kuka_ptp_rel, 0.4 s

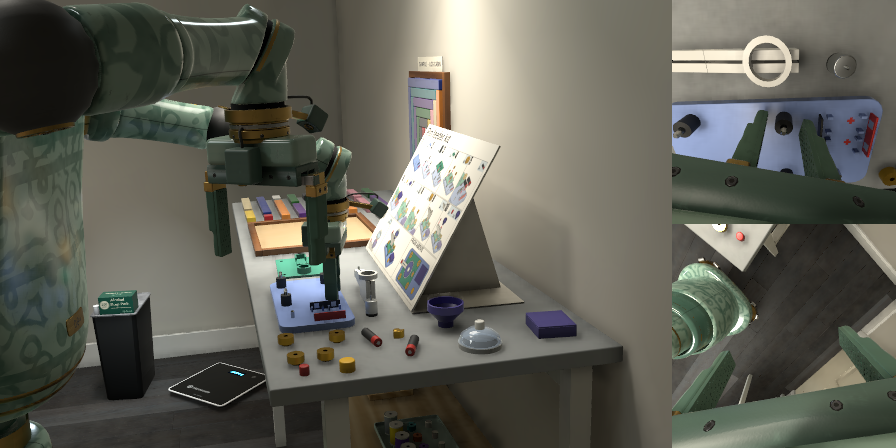R joints 112 43 -94 114 136 -110 43, 445 -172 216, 0 0 -100, 89 -46 0, 110. L joints 80 46 -86 98 106 -99 77, 501 237 35, 0 1 -100, -10 -99 -1, 34. Torso joints 288. Base. Camera 532 -935 414, -2 97 -22, 100 0 -5

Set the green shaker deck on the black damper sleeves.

R: PTP_REL {A1 0.03, A2 -0.13, A3 -0.02, A4 -0.05, A5 0.02, A6 -0.01, A7 0.08}
L: PTP_REL {A1 4.96, A2 5.11, A3 1.63, A4 4.51, A5 7.42, A6 -5.87, A7 -5.41}
